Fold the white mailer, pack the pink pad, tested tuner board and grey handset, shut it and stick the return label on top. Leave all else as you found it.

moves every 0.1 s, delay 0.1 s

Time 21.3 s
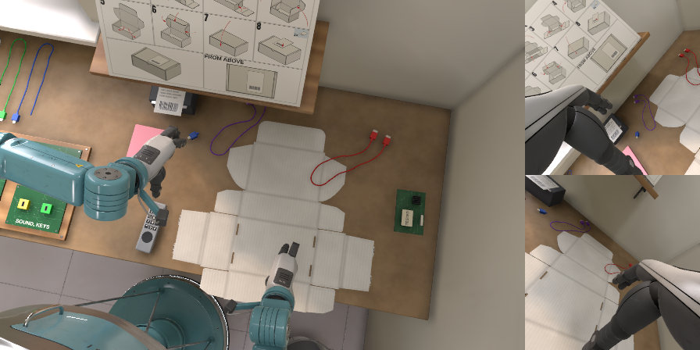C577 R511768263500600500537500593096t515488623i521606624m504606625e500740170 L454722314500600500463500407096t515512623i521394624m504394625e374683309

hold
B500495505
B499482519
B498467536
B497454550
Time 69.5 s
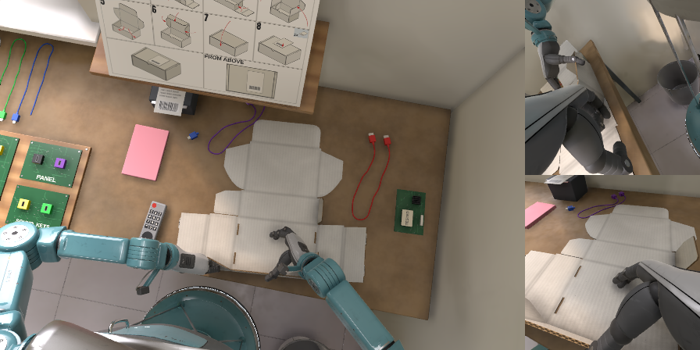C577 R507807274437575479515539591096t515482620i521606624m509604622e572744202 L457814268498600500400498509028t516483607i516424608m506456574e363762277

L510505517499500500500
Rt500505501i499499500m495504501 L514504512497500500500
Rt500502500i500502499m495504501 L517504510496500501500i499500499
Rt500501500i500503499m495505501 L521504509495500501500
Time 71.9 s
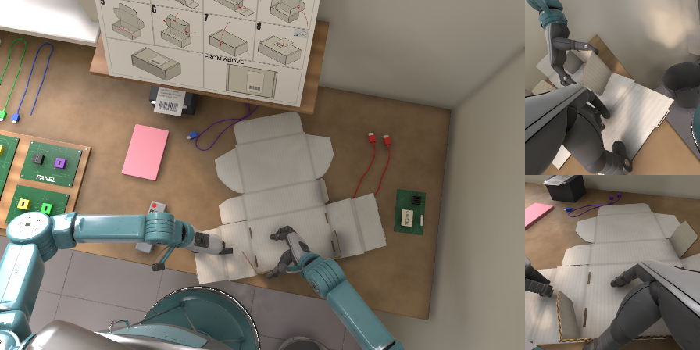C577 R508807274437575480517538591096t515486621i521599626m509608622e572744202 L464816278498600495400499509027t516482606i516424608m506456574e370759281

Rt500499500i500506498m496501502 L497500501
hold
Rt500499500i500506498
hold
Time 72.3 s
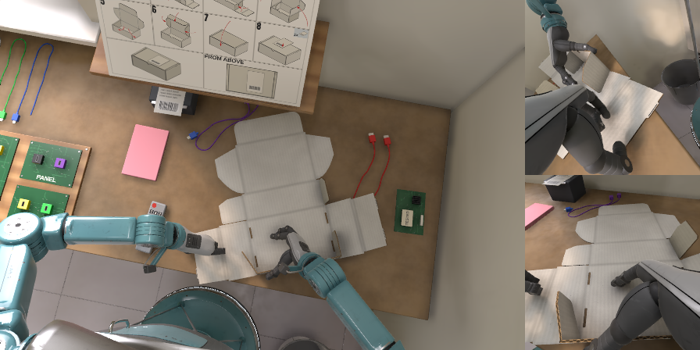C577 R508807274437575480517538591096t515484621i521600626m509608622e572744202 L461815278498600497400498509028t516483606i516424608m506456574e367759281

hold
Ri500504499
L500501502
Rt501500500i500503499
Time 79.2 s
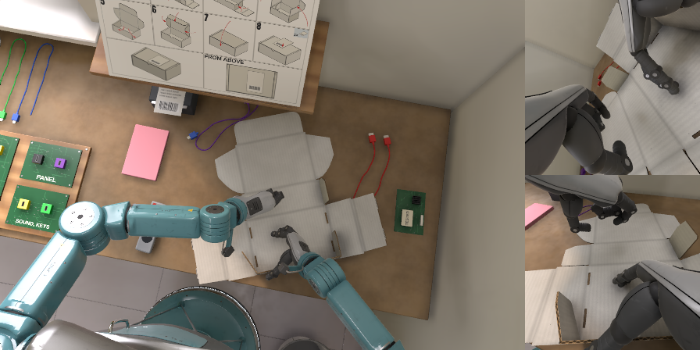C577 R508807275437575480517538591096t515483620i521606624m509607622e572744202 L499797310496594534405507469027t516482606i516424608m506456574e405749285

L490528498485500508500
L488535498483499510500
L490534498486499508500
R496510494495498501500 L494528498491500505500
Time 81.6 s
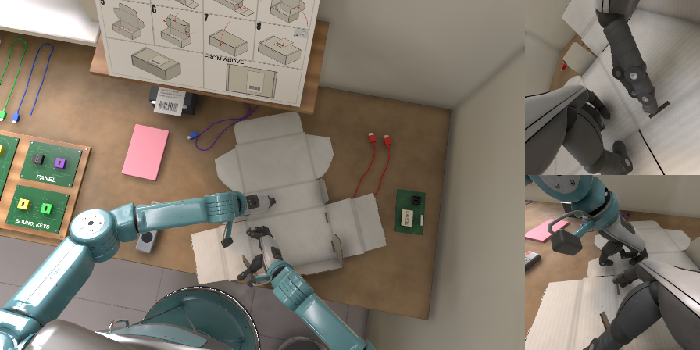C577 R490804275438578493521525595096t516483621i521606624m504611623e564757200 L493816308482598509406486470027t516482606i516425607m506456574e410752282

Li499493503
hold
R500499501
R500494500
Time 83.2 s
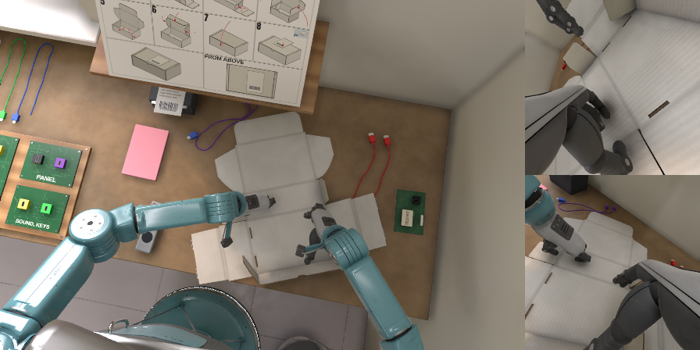C577 R533788286476592469506533594096t516483621i521606624m504611623e574738210 L493816308482598509406486470027t516482606i516424607m506456574e409752282

R548506536495489484500
R540512532496491487500 Li498491504
R530519525496493490500
R518528515498496493500
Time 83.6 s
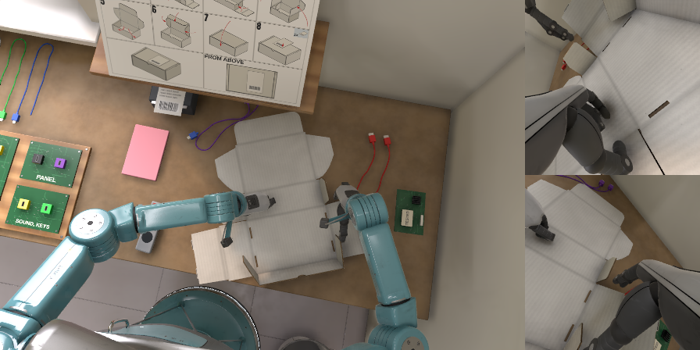C577 R552791299498592460500540592096t516483621i521607624m504611623e569743224 L493816308482598509406486470027t516482606i516424607m506456574e409752282

R508532507500498496500
R503528502
R501519500 Li499490503
R501510495
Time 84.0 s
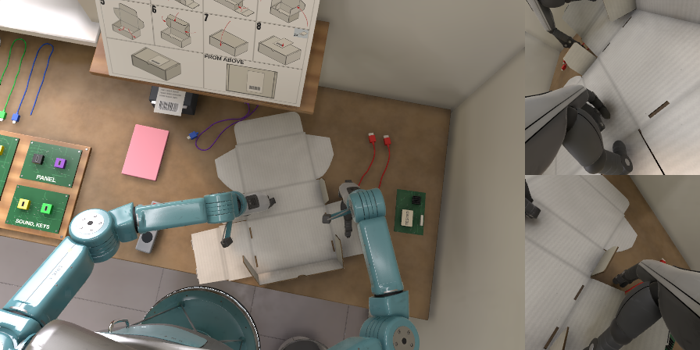C577 R556802301504591459500541591096t516483621i521607624m504611623e566747228 L493816308482598509406486470027t516482606i516424608m506456574e409752282

R501504490 Li498490503
R502501488500501500500
R501501487500502501500i500507497
R499501485499504502500i501506497
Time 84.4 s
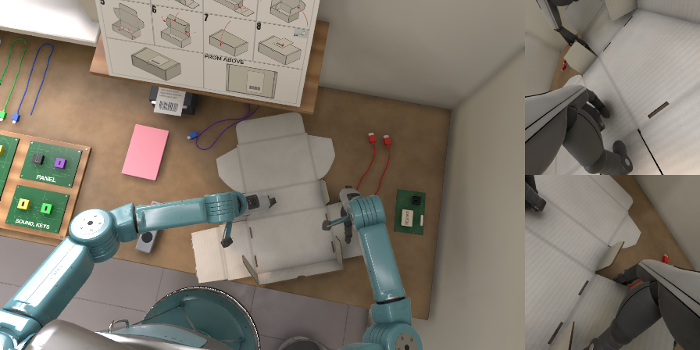C577 R556804297504591460500540592096t516483621i521608623m504611623e567747225 L493816308483598509406486470028t516482606i516423607m506456574e409752282

R498501482499505502500i501505497
R498501480500506502500i501502498
R497501479500506502500i501501497 Li499494503
R495501479499506502500
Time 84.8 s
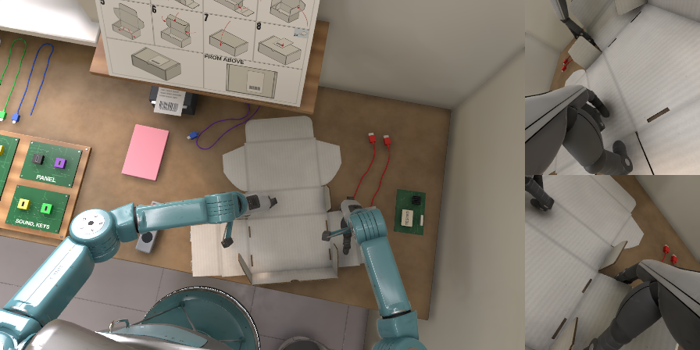C577 R555804290498592460507540591096t516483621i521613621m504611623e571744218 L494816307483598509405486470029t516482606i516420608m506456574e410752282

R494500480500505503500i500498498 Li499496503
R495500482500505502500 Li499497503
R495500485500504502500i500496502
R496500489500504502500i500495503 Li499498503
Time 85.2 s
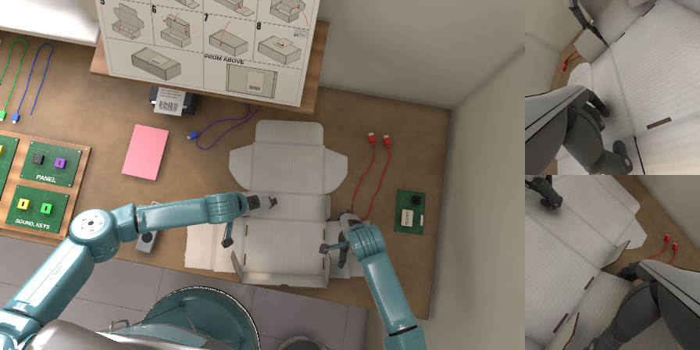C577 R553804281493591460513540591096t516483621i522615617m504611623e574739210 L494816307483598509405486470029t516482606i516421608m506456574e410752282

R497500492i500494503
R499499499i500494503 Li499498503
R501498505499501500500i500495503
R501498506i500495503
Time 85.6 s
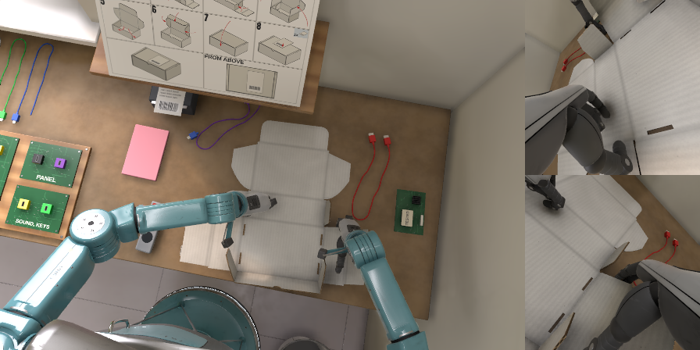C577 R552803279490591461515541590096t516483621i522611620m504611623e575737207 L494816307483598509405486470028t516482606i516423608m506456574e410752282

R500499503500500500500
Ri500501500 Li499498502
hold
R500500501 L496505502
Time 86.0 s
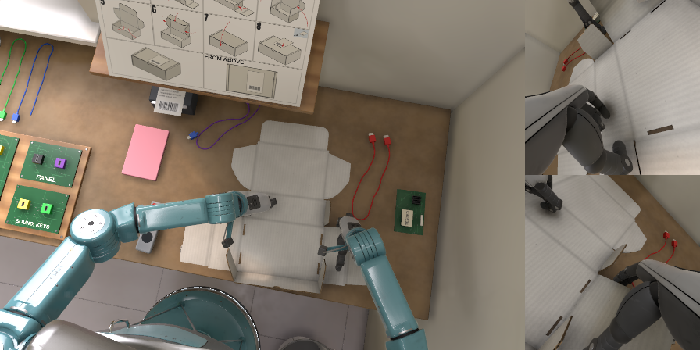C577 R552803280490591460515541590096t516483621i522609622m504611623e574738208 L494816307483598509405486470028t516482606i516423608m506456574e410752282

R501494502 L496498502
R501485503 L496492499
R499473504501500501500 L498492485503499497500
R494465503502500503500 L500496469506499492500i501502498e480511500
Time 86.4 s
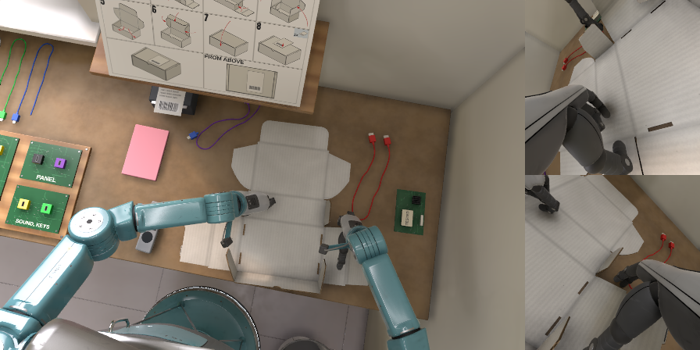C577 R552799281490591460515541590096t516483621i522610622m504611623e574737209 L493814307482598509406486470029t516482606i515421610m506456574e409751282

R482467497505501508500 L500504460507499491500e481517495
R468476491508501514500 L501509462506499492500i501502498
R455488484511501519500 L501512476i500501499
R446498478513501522500 L500512492
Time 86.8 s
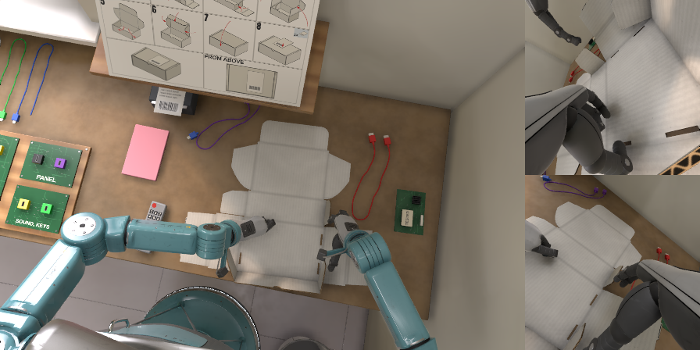C577 R542787279476592469510534593096t516483621i522610622m504611623e577728205 L494816292494598518405500468028t516482606i516423608m506456574e402758280

R443507474513501523500 L500511499
R446513472512502522500 L499511499
R454517473510502519500
R461519476508502517500 Li500500502
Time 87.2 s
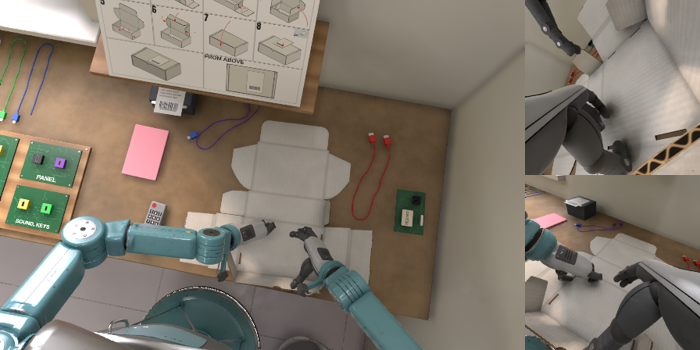C577 R518789269449585486504519598096t516483621i522610622m504611622e578710199 L494817291495598518405501468027t516482606i516424606m506456574e402760279

R472523483503502513500 L499511500500501501500
R482528489499502508500
R493528495496502504500 Lt501501501
R499521499496502502500 Li500499503
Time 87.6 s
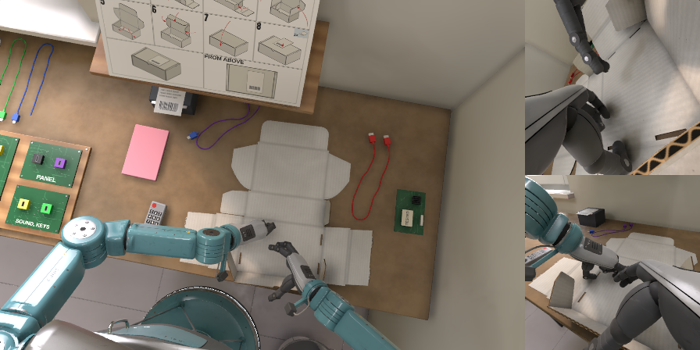C577 R507799262436576490505516599096t516483621i522610622m504611622e578718198 L494817291495598519405501468027t516482606i516424606m506456574e401760279

R504514507495503500500
R506509516493504498500
R506505518492504498500 Li500498502
R505501513492504498500
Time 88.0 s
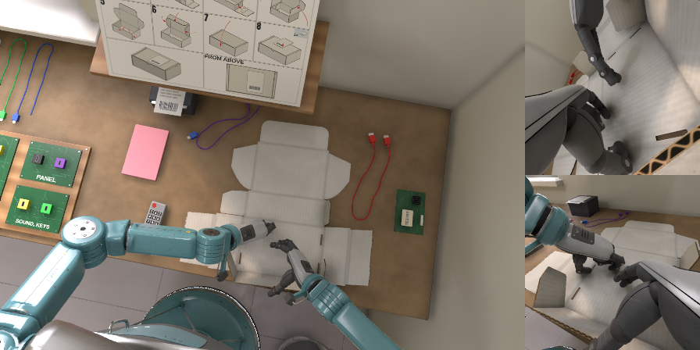C577 R508805266436575487509525596096t516483621i522610622m504611622e577726199 L494817291495598519405501468027t516483607i516425607m506456574e402760279

R505501509492505498500 Li500497502
R505501508491505498500e499505509
R504504506492504499500t500501500e499506508
R502506504493502500500t500502500 Li499497503
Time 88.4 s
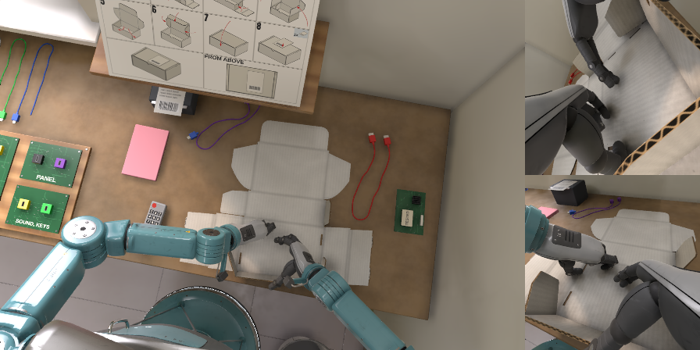C577 R510805269437575482516536592096t515482620i522610622m504611622e576730202 L494817291495598519405501468027t516482607i516425607m506456574e402760279

R501510501495500500500 Li499496503
R501514499 Lt501501500
R500515498
Rm497505501
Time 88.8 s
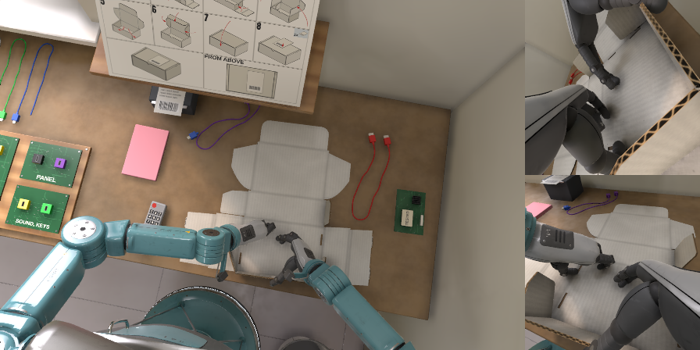C577 R511807271437575481517538591096t515484620i522610622m508606622e576732203 L494817291495598519405502468027t516482606i516425607m506456574e401760279

Rm494507502
Rm493509502 Li499495503
R498511495495500501500m492510501
Rt499501501m491512500 L496505498
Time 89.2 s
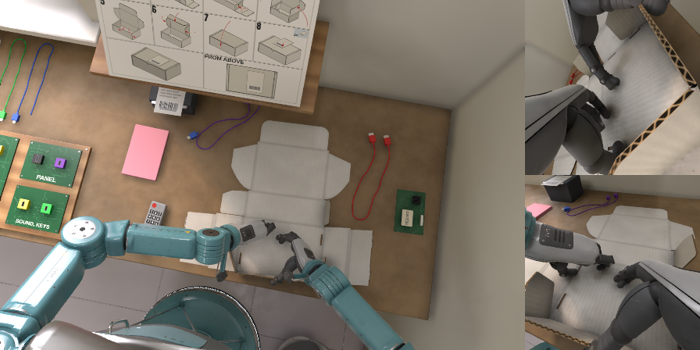C577 R511807271437576482518537591096t515483620i522610622m509605623e576732203 L494817291496598519405502468027t516482606i516425607m506456574e401760279

Rm490512500 L493497495
Rt500501501m490513499 L488481491498503501500
Rm489514499 L481465488497506501500t500499500
Rm488514498 L470457488494513501500i501503498e467475522
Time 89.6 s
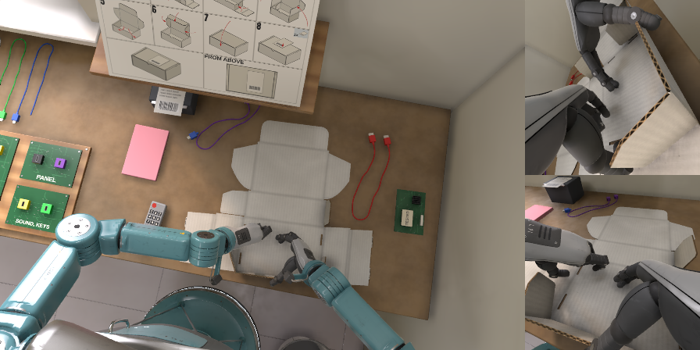C577 R510807271437575482517536592096t514483621i522610622m509607624e576732203 L490811288495598517404501471030t517483607i515420610m506456574e398760280

Rm489515497 L460459489490521501500i501504498
Rm489515497 L466471492491519501500
Rt501500500m488516497 L484488496
R500513496m487516496
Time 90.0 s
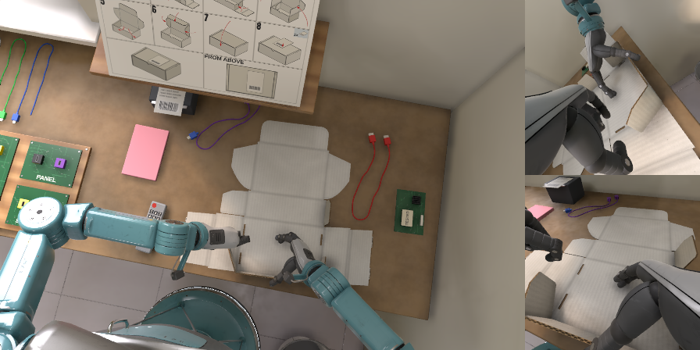C577 R510806271437575483517536592096t514484621i522610622m508607624e576732203 L477797283498600509400498493028t517482607i516423608m506456574e383750288

Rm487517496 L501500502
R501501501500500500500t502500500m486518496 L500501501500500500500
R501501501m485518495
Rm487515495
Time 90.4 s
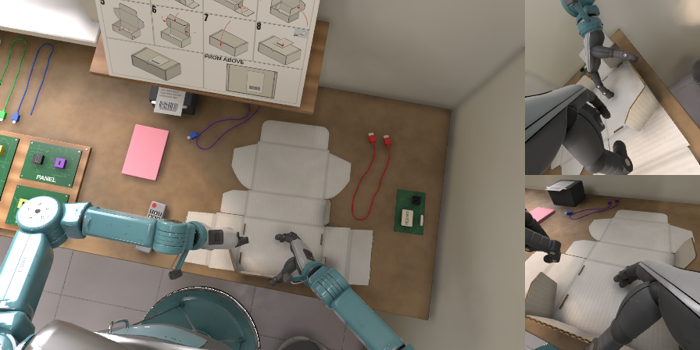C577 R510805271437576485517533593096t515483621i522610622m502615623e576731202 L477797283498600508400498494027t517482607i516423608m506456574e382749289

Rm490509496
Rt501500499m491507496
R502507498m492506497 L499500500499501500500
R502514496492501500500m493504497 L483495492497506500500
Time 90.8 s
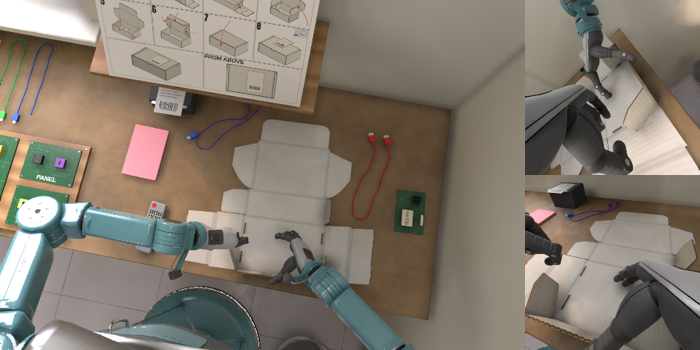C577 R510805272437576484517533593096t516483620i522610622m499617622e576731202 L476797283498600508400498494027t517482607i516423608m506456574e382750289

R503521493487501500500m494503498 L464492482494512500500
R502522491487501500500m494503499 L460501480494512500500
R500521491489501501500t499500501m492503501 L469515483495509501500
Rm490502502 L483530489497505501500
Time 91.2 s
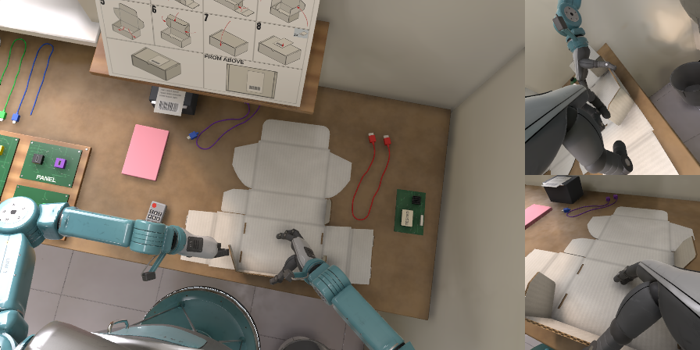C577 R511806272437576482518536591096t516483620i522610622m507616619e576732203 L463797275499600502400499508027t517482607i516423608m506456574e371748288

Rt499501501m489502502 L494538496
R498518491m488501503 L499534500
Rt500502501 L501524502
Rt500503501m487500504 L507516505499500500500
